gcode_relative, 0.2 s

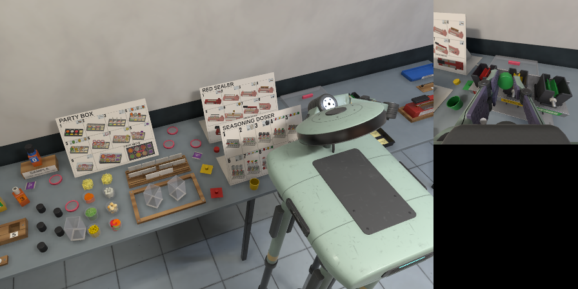R 639 -520 985, 88 23 -41, 25 -97 0, 28. Base. Camera -415 587 2107, 65 -25 -72, -35 -94 0

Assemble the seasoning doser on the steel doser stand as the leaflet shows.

G91 G1 X-23.3 Y-33.6 Z-16.8 A1.6 B-7.3 C-4.1 S26.3
